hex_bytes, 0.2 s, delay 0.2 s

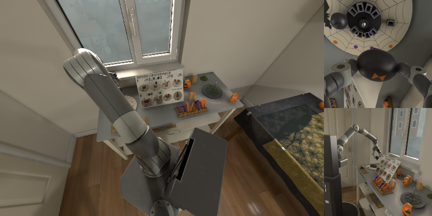R -370 636 677, 20 97 14, -37 -6 93, 61, tips 0 -44 175, 30 94 176, 0 41 178, -30 103 173. Base. Head -63 53. Camera 829, 0 80 60, 100 0 0

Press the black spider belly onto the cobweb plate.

89687B9807CE7EB747B19800800800800800800800800800800800800800800800800800
